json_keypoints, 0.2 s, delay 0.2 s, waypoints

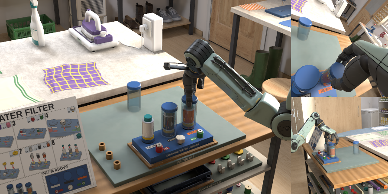R 496 159 179, 1 1 -100, 79 -62 0, 50, tips 18 22 149, 31 91 150, 8 92 150, -14 52 67. Base. Camera -565 955 927, 75 -44 -49, -50 -87 0
{"arm": {"points": [494.7, 158.5, 299.1, 468.1, 180.7, 178.9, 523.5, 137.5, 179.2], "thumb": [18.5, 22.0, 148.6], "index": [30.5, 90.9, 150.1], "middle": [8.0, 91.9, 149.8], "ring": [-14.2, 51.9, 67.3]}, "base": [0.0, 0.0, 0.000]}

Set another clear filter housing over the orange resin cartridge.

{"arm": {"points": [495.2, 159.7, 299.4, 465.0, 184.2, 179.4, 526.5, 136.4, 179.4], "thumb": [18.1, 17.8, 148.7], "index": [30.7, 95.4, 150.1], "middle": [8.0, 96.0, 149.9], "ring": [-14.3, 52.0, 67.4]}, "base": [0.2, 0.0, 0.001]}
